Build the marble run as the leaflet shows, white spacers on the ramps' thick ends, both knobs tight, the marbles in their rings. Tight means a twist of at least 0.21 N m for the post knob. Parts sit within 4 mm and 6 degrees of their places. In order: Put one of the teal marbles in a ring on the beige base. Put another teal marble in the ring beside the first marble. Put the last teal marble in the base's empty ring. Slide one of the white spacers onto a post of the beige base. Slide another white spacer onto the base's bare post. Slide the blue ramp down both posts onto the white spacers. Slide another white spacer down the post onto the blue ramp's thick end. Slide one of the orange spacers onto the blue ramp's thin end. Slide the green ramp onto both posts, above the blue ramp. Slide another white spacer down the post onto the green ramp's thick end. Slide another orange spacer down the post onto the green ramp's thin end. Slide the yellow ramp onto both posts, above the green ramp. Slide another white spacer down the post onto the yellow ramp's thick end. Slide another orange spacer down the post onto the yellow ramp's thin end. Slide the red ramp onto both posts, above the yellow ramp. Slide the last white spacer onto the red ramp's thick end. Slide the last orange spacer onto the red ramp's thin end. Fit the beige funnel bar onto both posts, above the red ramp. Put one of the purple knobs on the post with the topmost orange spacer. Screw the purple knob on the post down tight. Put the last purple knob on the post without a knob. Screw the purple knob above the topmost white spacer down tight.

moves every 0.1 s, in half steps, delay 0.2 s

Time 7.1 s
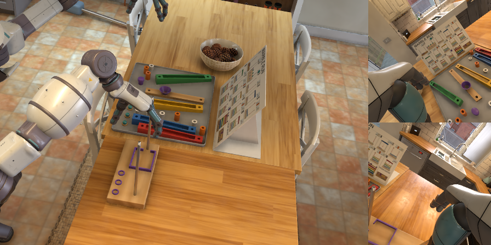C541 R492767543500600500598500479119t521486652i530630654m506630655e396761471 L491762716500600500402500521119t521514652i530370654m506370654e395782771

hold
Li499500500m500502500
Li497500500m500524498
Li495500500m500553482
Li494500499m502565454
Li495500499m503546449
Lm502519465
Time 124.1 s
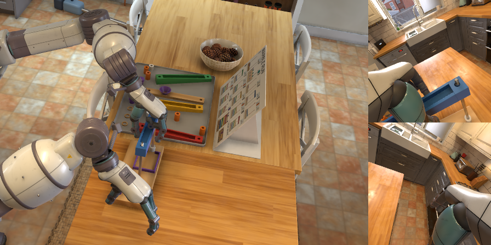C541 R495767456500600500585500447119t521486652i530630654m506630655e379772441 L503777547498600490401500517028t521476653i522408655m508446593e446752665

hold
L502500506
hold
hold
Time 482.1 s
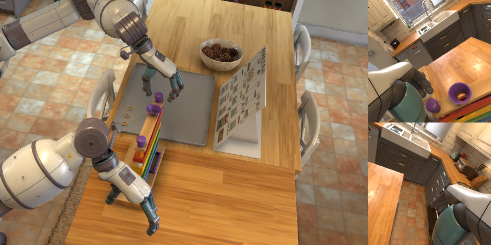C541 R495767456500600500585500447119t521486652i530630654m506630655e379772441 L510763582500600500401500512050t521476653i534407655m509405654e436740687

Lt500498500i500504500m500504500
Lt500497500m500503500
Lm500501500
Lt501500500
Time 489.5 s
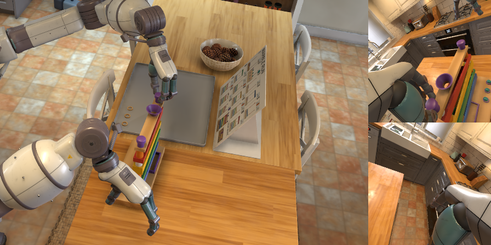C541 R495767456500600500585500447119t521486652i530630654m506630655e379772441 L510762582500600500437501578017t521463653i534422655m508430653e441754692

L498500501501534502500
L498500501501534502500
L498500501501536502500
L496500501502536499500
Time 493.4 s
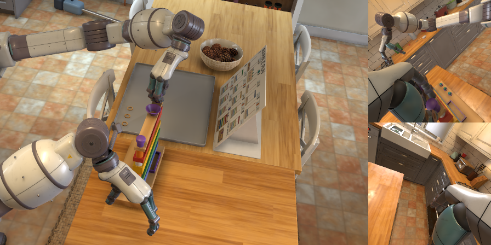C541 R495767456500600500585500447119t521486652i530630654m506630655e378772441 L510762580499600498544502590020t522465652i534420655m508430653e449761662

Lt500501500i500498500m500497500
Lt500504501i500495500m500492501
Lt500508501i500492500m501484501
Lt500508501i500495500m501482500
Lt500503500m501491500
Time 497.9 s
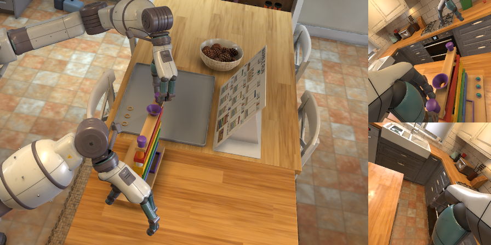C541 R495767456500600500585500447119t521486652i530630654m506630655e378772441 L510762581500600500453500589019t521465653i534422655m509429654e443758689

Lt503470490i497519494m499511496
hold
Lt503470489m500508496
Li496519493m500508496
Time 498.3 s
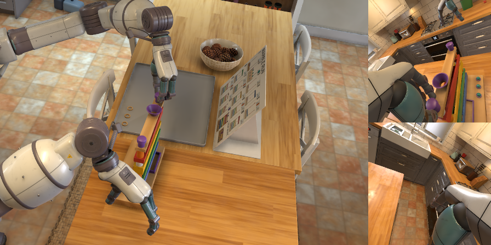C541 R495767456500600500585500447119t521486652i530630654m506630655e378772441 L510762582500600500453500588015t522463653i534422655m508434652e443758689

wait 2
L499500498500514500500
L499500498500528500500
L498500499500534500500
L498500499502534499500t501470489i497521493m500506497
L498500499502536499500
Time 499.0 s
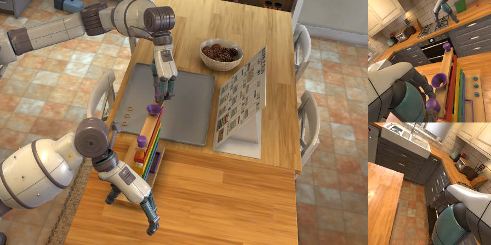C541 R495767456500600500585500447119t521486652i530630654m506630655e378772441 L511762582500600499464501593015t523463653i533421655m508435652e444761686

L498500499501534502500e507502473
L498500499501522502500t499471489i497522492m500504498
hold
L496500499502504499500
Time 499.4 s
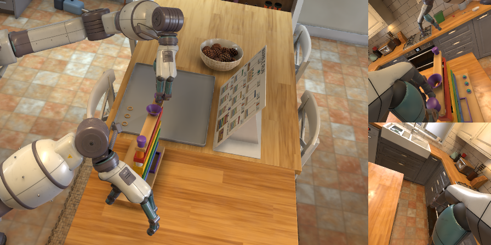C541 R495767456500600500585500447119t521486652i530630654m506630655e378772441 L511762581500600499486501599014t524462653i533420655m508436652e446761682

hold
Lt498472490i498523492m500503499
hold
L496500499502512501500
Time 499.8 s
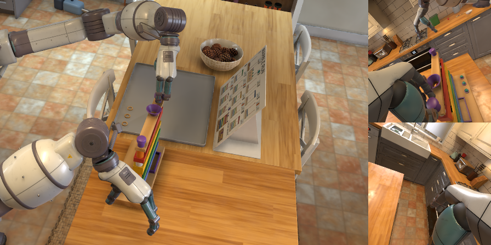C541 R495767456500600500585500447119t521486652i530630654m506630655e378772441 L511762581500600499488501599014t523462652i533420655m508436652e446761682

L496500499502522501500
L498502501500528500500
L498502501500526500500
L496502501502518499500
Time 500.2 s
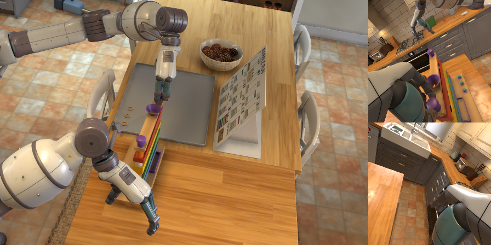C541 R495767456500600500585500447119t521486652i530630654m506630655e378772441 L510762581500600500497500600013t521462652i534421655m508436652e447762678

hold
hold
hold
L500500500500500500500
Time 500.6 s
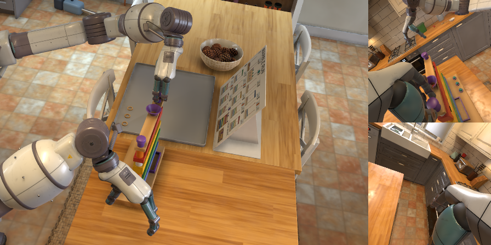C541 R495767456500600500585500447119t521486652i530630654m506630655e378772441 L510762581500600500506500600013t521462652i534420655m508436652e447762676

Lt499473490i496524491m501502499
hold
hold
Lt499474491i497521492
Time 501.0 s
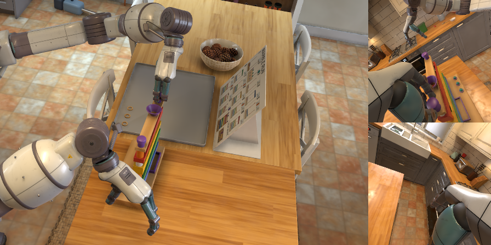C541 R496767456500600500585500447119t521486652i530630654m506630655e378772441 L511762581500600499505501600013t521462652i534421655m509435652e447762676

Lt504490497i498511497m500501500
Lt507504501i500499500m500499500
hold
Lt507505501i500498500m500497500
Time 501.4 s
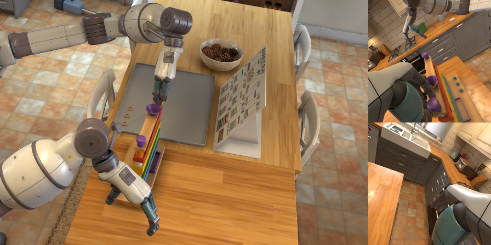C541 R495767456500600500585500447119t521486652i530630654m506630655e378772441 L511762581500600499506501600009t514458651i534421655m509436652e447762676

Lt504502501
Lt502502501i500499500m500497501
Lt501505501i499496500m500492502
Lt501508500i499492499m500483502
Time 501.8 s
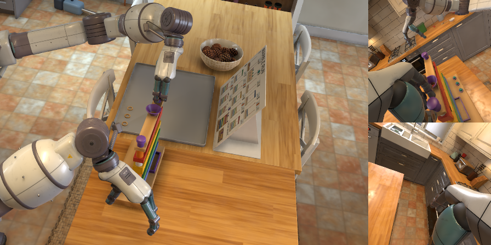C541 R495767456500600500585500447119t521486652i530630654m506630655e378772441 L511762581500600499506501600018t521464652i534418655m509434652e447762676

Lt500508500m500476501
Lt500504501i500498500m500480501
Lt500500501i501501500m500493501
Li501502500m500502501
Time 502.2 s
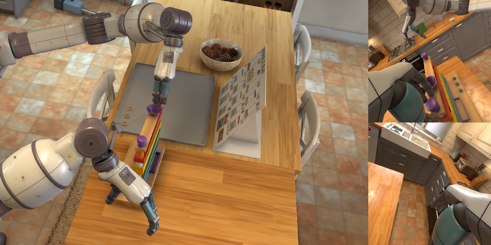C541 R495767456500600500585500447119t521486652i530630654m506630655e378772441 L510762581500600500506500600042t521473653i533411655m509410653e447762676

hold
Li500501500
hold
hold
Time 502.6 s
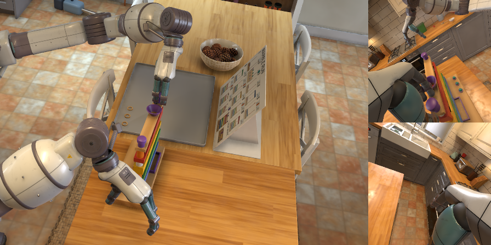C541 R495767456500600500585500447119t521486652i530630654m506630655e378772441 L510762581500600500506500600038t521471654i534413655m509412654e447762676

hold
hold
hold
L499500498501502502500
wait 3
L500496500
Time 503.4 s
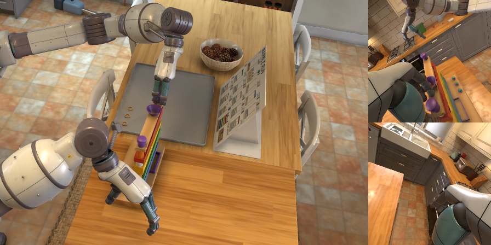C541 R495767456500600500585500447119t521486652i530630654m506630655e378772441 L510762581499600500507500600038t521471654i534413655m509412654e448762675

L501480502t500504500i500496500m501497500
L499460502t500507500i500493500m501493500
L498440501t500510500i500490500m500490500
L494434500
L474438505e487460499
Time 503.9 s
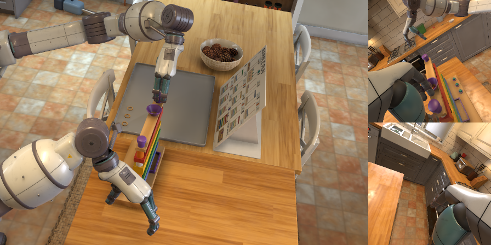C541 R495767456500600500585500447119t521486652i530630654m506630655e378772441 L510757581499600500507500600048t521476654i534407655m509407654e447758672

L449454510
L424472520
L407490523
L399498525e484514582
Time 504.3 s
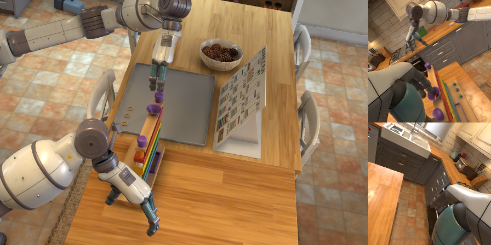C541 R495767456500600500585500447119t521486652i530630654m506630655e378772441 L501745583500600500507500600059t521482654i534402655m509402654e445753677

L398500523
L406500519
L417502515
L439502513
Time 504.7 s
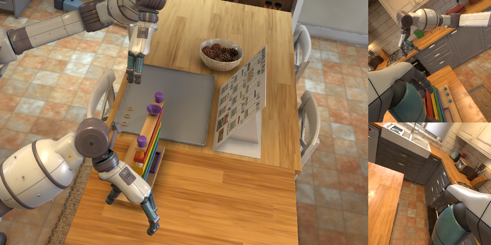C541 R495767456500600500585500447119t521486652i530630654m506630655e379772441 L483745587501600500507500600059t521482654i534402655m509402654e441756692

L459500510e491500526
L481500506
L492500500
hold
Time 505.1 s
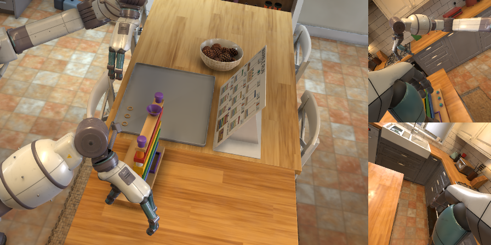C541 R495767456500600500585500447119t521486652i530630654m506630655e378771441 L472745590500600500507500600059t521482654i534402655m509402654e439756697

hold
hold
hold
hold
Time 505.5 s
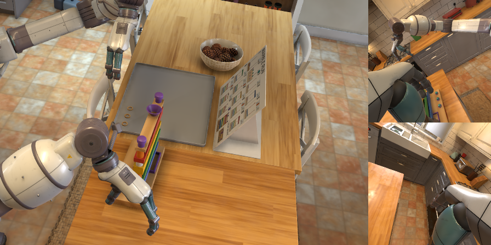C541 R495767456500600500585500447119t521486652i530630654m506630655e378772441 L471745589499600500507500600059t521482654i534402655m509402654e440757697

hold
hold
hold
hold
